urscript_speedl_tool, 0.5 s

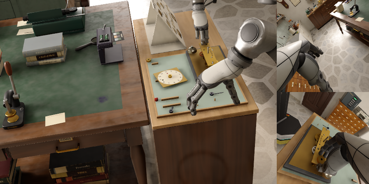R 193 1072 1787, 0 100 0, -4 0 -100, 25, tips 15 29 134, 26 71 136, 7 71 135, -11 44 71. L 118 738 891, 0 100 0, 100 0 10, 104, tips 9 10 133, 25 -112 135, 6 -113 135, -11 -113 131. Base. Camera 1172, -8 60 79, 99 13 0

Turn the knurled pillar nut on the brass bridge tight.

speedl(in_tool([0.001, 0.001, 0.003, 0.01, 0.00, 0.97]), a=5) # right
rq_move(246) # right
set_thumb([-0.001, 0.007, -0.001]) # right
set_index([0.000, -0.009, 0.000]) # right
set_middle([0.000, -0.010, 0.000]) # right
set_ring([0.000, 0.000, 0.000]) # right
speedl(in_tool([0.000, 0.000, 0.000, 0.00, 0.00, 0.00]), a=5) # left
rq_move(0) # left
set_thumb([0.000, 0.000, 0.000]) # left
set_index([0.000, 0.000, 0.000]) # left
set_middle([0.000, 0.000, 0.000]) # left
set_ring([0.000, 0.000, 0.000]) # left
set_base([0.000, 0.000, 0.000])
